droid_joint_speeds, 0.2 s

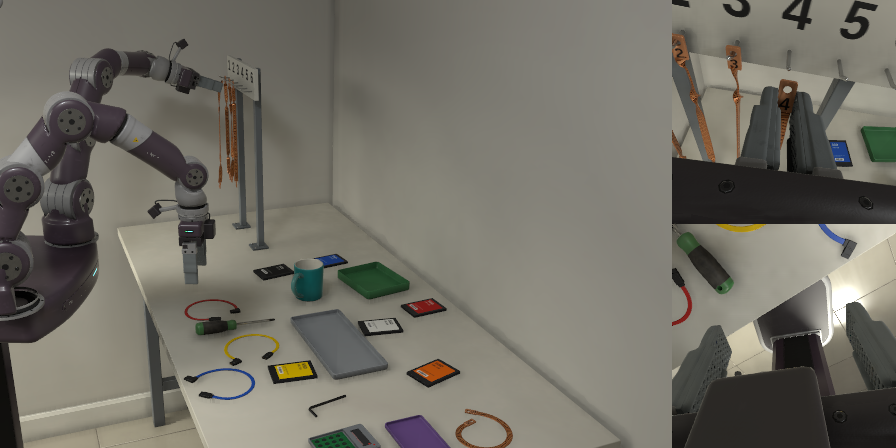R joints -25 16 14 98 0 52 25, 412 -27 221, 0 0 -100, 0 -100 0, 94. L joints 76 19 9 71 72 52 94, 358 692 501, 86 38 -34, 40 -92 -1, 12. Torso joints 648. Base. Camera 741 -1629 923, -1 94 -34, 100 1 1

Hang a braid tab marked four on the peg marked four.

[0.00, 0.00, 0.00, 0.00, 0.00, 0.00, 0.00, 0.00, -0.08, 0.10, -0.04, -0.10, -0.04, -0.06, 0.08, 1.00, 0.000, 0.000, 0.000, 0.00]
